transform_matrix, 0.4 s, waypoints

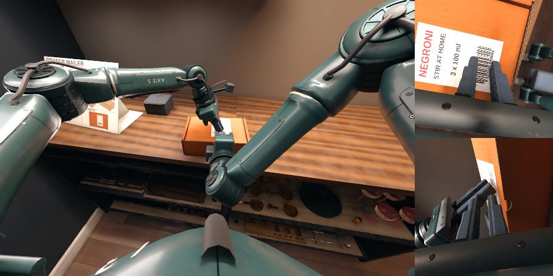R 460 -26 1017, 97 -1 -25, -25 0 -97, 13. L 527 -23 997, -1 -42 -91, -100 1 0, 18. Base. Head 3 42. Camera 112 4 1328, 74 4 -67, 5 -100 0
right matrix: -0.014 -0.255 0.967 0.460 -1.000 -0.001 -0.014 -0.026 0.004 -0.967 -0.255 1.017; gripper: 0.013
left matrix: -0.013 -1.000 -0.006 0.527 -0.906 0.014 -0.423 -0.023 0.423 0.000 -0.906 0.997; gripper: 0.018
base: 0.000 0.000 0.000
head: 0.051 0.733

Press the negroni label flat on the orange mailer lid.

right matrix: -0.013 -0.251 0.968 0.459 -1.000 0.000 -0.014 -0.070 0.004 -0.968 -0.251 1.056; gripper: 0.050
left matrix: -0.011 -1.000 -0.010 0.519 -0.907 0.014 -0.420 0.001 0.420 0.005 -0.907 1.050; gripper: 0.050
base: -0.001 0.000 -0.001
head: 0.051 0.730
